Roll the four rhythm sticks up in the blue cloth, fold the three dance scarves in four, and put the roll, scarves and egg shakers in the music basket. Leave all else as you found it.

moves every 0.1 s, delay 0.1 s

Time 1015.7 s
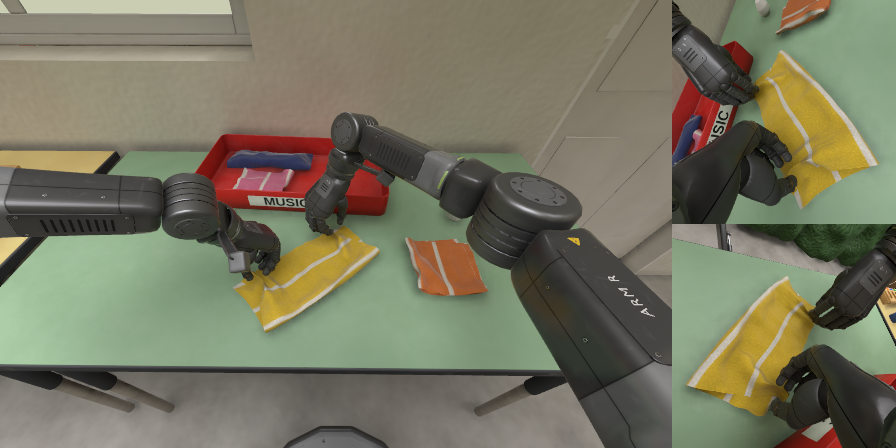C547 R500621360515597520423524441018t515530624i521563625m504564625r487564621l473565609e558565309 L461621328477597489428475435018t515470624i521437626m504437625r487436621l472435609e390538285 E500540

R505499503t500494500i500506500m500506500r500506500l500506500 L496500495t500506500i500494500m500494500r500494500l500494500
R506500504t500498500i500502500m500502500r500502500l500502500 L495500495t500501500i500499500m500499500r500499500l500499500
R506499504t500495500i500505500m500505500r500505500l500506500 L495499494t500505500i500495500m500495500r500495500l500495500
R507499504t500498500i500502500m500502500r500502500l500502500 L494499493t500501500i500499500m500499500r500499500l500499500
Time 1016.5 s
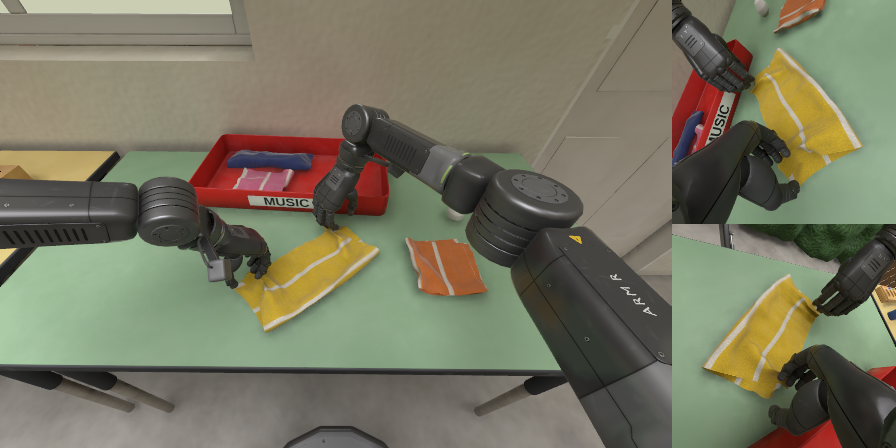C547 R505619364515597520423524441035t514522624i521572625m504572625r487572622l473575609e557564309 L456619323477597489428476435033t515477625i521429626m504429625r487428622l472426609e385538280 E500540

R505489503t501497500i500503500m500503500r500503500l500503500 L495489495t500504500i500496500m500496500r500497500l500496500
R504487502 L497487495t500501500i500499500m500499500l500499500
R503485501t500498500r500502500 L498485497t500503500i500497500m500497500r500497500l500497500e498493494
R502485501t500498500i500501500m500501500l500501500 L499485498e499492495
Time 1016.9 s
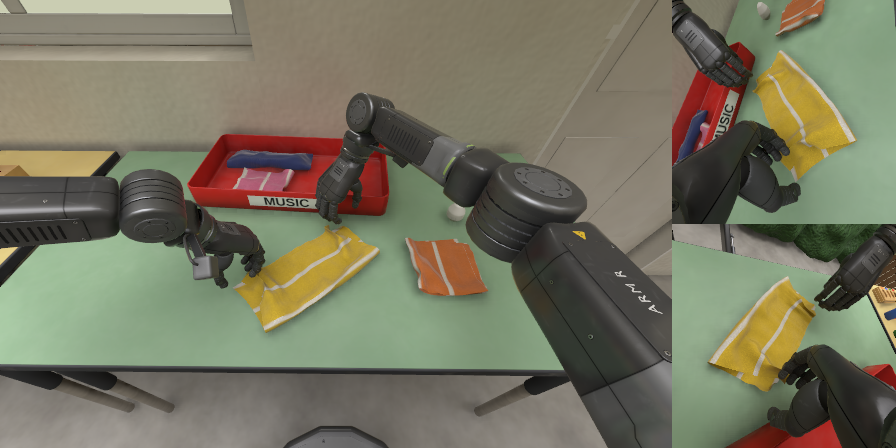C547 R507615366515597520423524441041t515519624i521575625m504575625r487576622l473578609e557561310 L454615322477597489428476435040t515480624i521426626m504426626r487425622l472423609e383537277 E500540

R502486500 L499486499e500492496
R501489499 L500489499
R501494499 L500494499
hold
